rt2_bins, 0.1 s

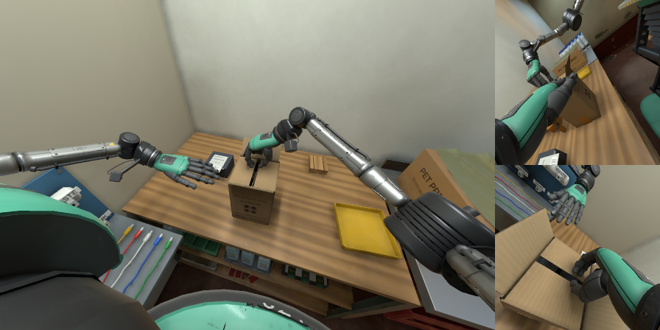R 493 124 239, -1 6 -100, -5 100 6, 15, tips 16 36 121, 23 66 124, 6 65 123, -10 40 63, -21 39 56. L 353 313 205, 7 -34 -94, -16 92 -35, 29, tips 55 -104 74, 26 -142 99, 5 -153 103, -18 -145 98, -40 -122 85. Base. Head 18 44. Camera 78 27 649, 68 22 -70, 31 -95 0

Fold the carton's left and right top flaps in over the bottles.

0 128 128 128 128 128 128 187 128 126 128 128 129 128 128 129 128 128 128 128 127 128 128 112 125 129 128 127 132 180 128 128 128 128 128 128 128 128 128 128 128 128 128 128 128 128 128 128 128 128
